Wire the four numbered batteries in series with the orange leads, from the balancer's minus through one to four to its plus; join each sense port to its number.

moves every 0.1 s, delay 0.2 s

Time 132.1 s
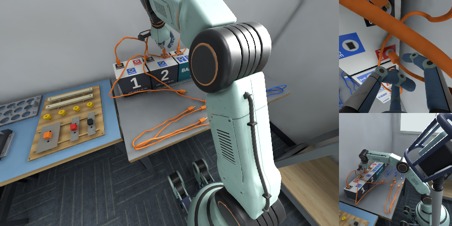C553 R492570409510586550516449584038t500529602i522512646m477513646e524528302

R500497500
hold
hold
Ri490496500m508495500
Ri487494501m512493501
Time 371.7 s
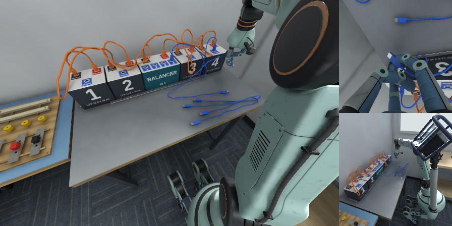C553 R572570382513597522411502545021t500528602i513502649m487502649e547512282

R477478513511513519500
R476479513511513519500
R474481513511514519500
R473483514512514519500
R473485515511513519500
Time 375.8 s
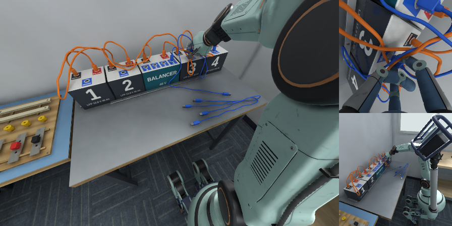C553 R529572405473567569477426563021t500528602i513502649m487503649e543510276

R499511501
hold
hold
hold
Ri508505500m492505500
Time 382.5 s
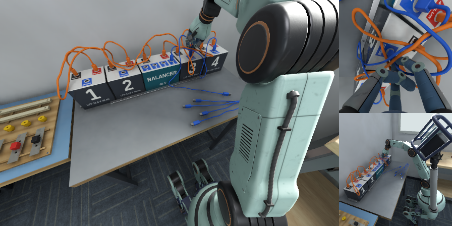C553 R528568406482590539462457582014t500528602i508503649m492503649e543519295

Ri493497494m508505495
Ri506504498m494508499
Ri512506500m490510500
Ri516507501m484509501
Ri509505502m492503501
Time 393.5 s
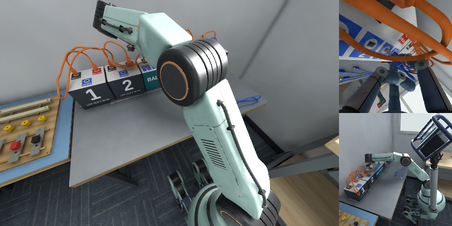C553 R490569389563564545545424546018t500528602i515504648m493499646e510532298

R500506500500500499500
R500506500
R500505500
hold
hold
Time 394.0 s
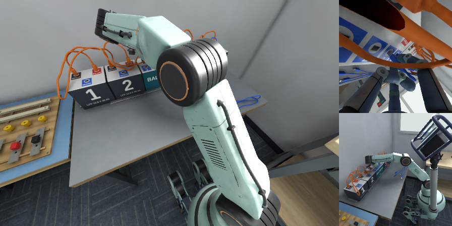C553 R490572389564562545543422545018t500528602i515504648m493500646e510532297

R500502500
hold
R500503500
R500505500
R500508500
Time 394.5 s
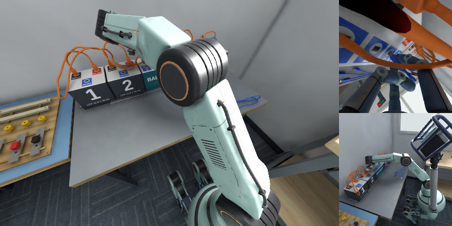C553 R490573389564562545543422545018t500528602i515505648m492501646e510532297

R500510501
R500510501
R500507500
hold
hold
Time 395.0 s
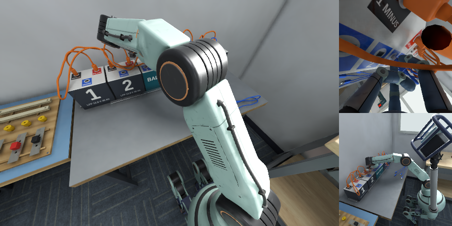C553 R490576389564562545543422545018t500528602i514508649m492500646e510532298

hold
R499503501498499498500
R499503502496498496500
R499505502
R500507501498500498500
R500507501499500499500
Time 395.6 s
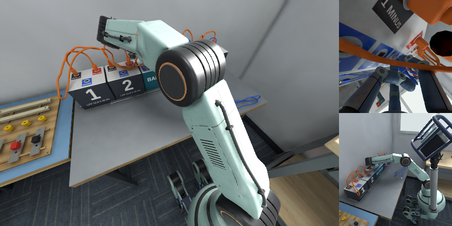C553 R490576389565561545540422548019t500528602i514508649m492501646e509533298

R500507501
hold
hold
hold
R499504502501505502500
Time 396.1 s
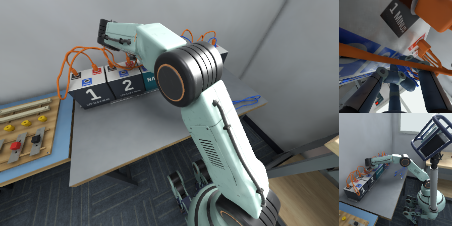C553 R490577389566561545539422548019t500528602i513509649m492501646e509534299

R499504503503510504500
R499504503504513505500
R499504503504513505500
R499504504504512505500
R499504504504512505500
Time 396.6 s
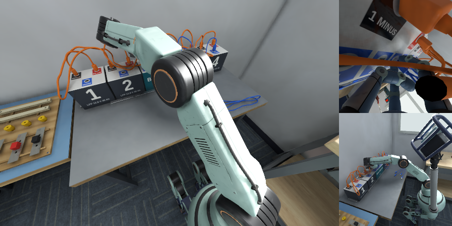C553 R489577389568562538550422538019t500528602i514508649m492501646e506538301

R499504503502508503500
hold
hold
R500503502500500500500i506503500m497503499
Ri510506500m489506499
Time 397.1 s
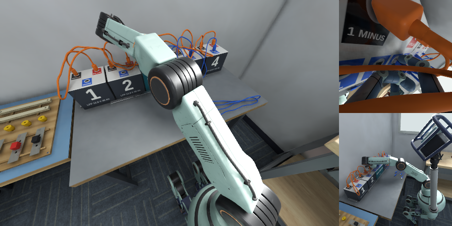C553 R489578389570565531559424527019t500528602i514507648m491503646e503545306

Ri513508500m489506499
R501501501i507505500m489506498
Ri500500499m492505500
Ri496498499m498503501
Ri496498499m501501502
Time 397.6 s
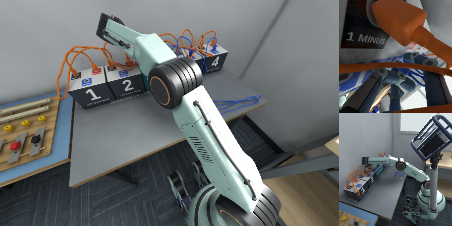C553 R489579390570565531559424527036t500528602i524514648m480510644e503545305

hold
hold
R500498500499497502500
R501495500497494504500m501500500
R502493499495491506500
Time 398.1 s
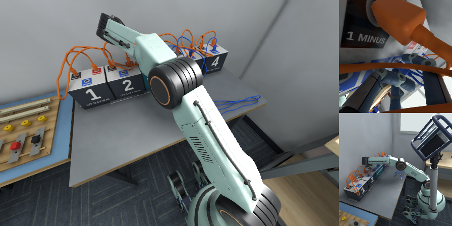C553 R489579390569565532559424528034t500528602i520511647m479511646e503545305

R502492499494489507500
R502491499494488507500
R502491500494488507500
R502491500494488508500
R502491500494488508500
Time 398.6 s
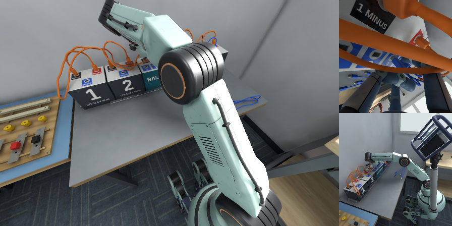C553 R489575389555575537560434546034t500528602i520511647m480511646e510535301

R503490500494488508500
R502491500494488508500
R502491500494488507500
R502491500495489507500
R502493500495491506500
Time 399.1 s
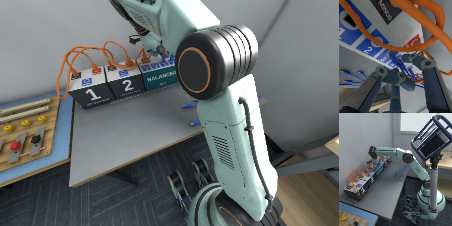C553 R490570390535586537555449566033t500528602i520511647m480511646e519527296

R502495500496493504500
hold
R500499500500499501500
hold
hold
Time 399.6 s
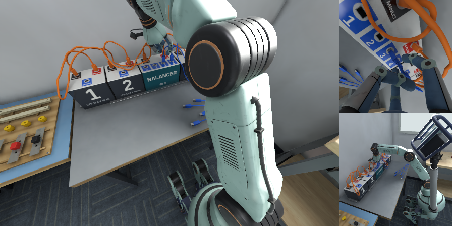C553 R490568389523591535550458576033t500528602i520511647m480511646e523524295

Ri492495499m509495500
Ri487493499m513493500
hold
hold
hold
hold
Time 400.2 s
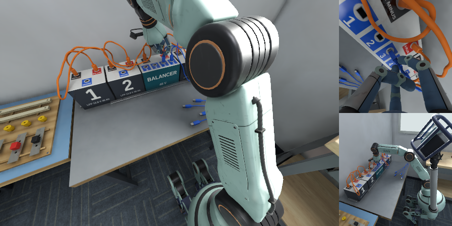C553 R490567389523591536550458576019t500528602i510506647m490506647e523524295

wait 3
Ri498499500
hold
hold
R500506500
R500510500
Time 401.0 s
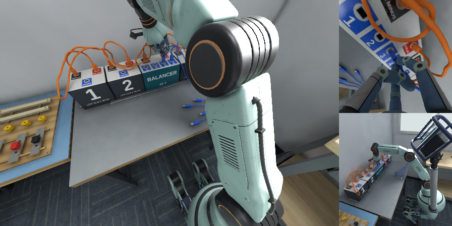C553 R490567389523591536550457576017t500528602i509505647m491505647e523524295

R500513500i497498499m503497499
R500514501i495496497m506496498
R500518501i493493496m508494497
R500522502i491490495m509491496
R500522503i488487493m510488495
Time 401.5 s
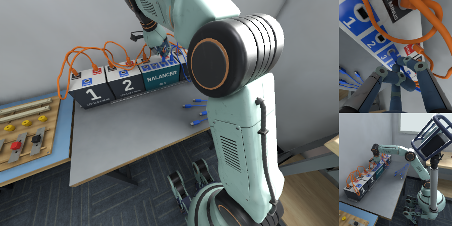C553 R490569390523590537550457575018t500528602i509507648m491507647e523523295

Ri485483492m511485494
R499522504496500500500
hold
hold
hold
